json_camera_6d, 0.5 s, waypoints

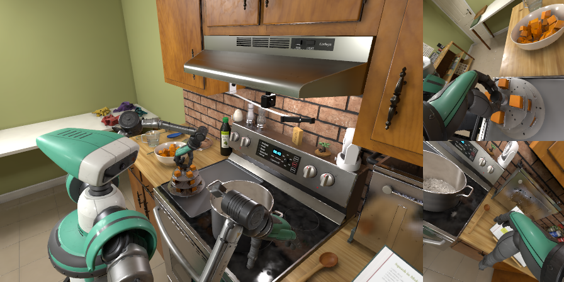R 139 270 597, 3 91 42, 82 -26 51, 96, tips 15 -12 123, 21 106 124, 4 106 125, -13 107 122, -28 104 102. L -136 124 1254, 2 91 42, 95 11 -30, 24, tips 16 -29 123, 23 -68 125, 6 -67 124, -10 -40 64, -21 -39 58. Base. Camera 784, -3 -91 -42
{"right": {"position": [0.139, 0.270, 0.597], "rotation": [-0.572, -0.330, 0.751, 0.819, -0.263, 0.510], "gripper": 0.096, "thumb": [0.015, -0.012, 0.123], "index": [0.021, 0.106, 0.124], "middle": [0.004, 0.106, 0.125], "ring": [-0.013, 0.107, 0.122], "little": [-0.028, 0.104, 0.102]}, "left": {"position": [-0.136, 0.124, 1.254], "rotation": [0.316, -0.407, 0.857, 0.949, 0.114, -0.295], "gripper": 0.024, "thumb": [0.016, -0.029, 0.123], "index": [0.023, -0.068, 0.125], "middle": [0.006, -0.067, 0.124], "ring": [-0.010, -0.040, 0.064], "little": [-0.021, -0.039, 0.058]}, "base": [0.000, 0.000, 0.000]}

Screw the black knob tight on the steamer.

{"right": {"position": [0.139, 0.269, 0.597], "rotation": [-0.572, -0.329, 0.751, 0.819, -0.263, 0.509], "gripper": 0.096, "thumb": [0.015, -0.012, 0.123], "index": [0.021, 0.106, 0.124], "middle": [0.004, 0.106, 0.125], "ring": [-0.013, 0.107, 0.122], "little": [-0.028, 0.104, 0.102]}, "left": {"position": [-0.138, 0.127, 1.257], "rotation": [0.740, -0.303, 0.600, 0.672, 0.301, -0.677], "gripper": 0.008, "thumb": [0.018, -0.056, 0.113], "index": [0.022, -0.055, 0.121], "middle": [0.006, -0.055, 0.120], "ring": [-0.010, -0.040, 0.060], "little": [-0.021, -0.040, 0.054]}, "base": [0.000, 0.000, 0.000]}
